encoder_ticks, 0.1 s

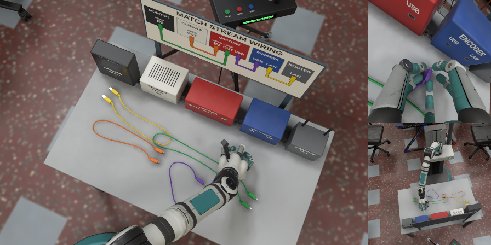R joints 28 49 90 90 18 -2, 752 -280 30, 69 -1 -72, -24 -95 -21, 32, tips 0 -24 147, 23 -7 146, 14 19 147, -14 20 146, -23 -8 146. Torso joints 664. Base. Camera 388 -238 1403, 27 13 -95, 43 -91 0
2368,2604,3076,3070,2257,2026,32,0,-24,147,23,-7,146,14,19,147,-14,20,146,-23,-8,146,664,0,0,2048

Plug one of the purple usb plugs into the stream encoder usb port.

2369,2607,3077,3082,2257,2013,30,0,-23,147,22,-7,146,13,18,147,-14,20,146,-23,-7,146,664,0,0,2048
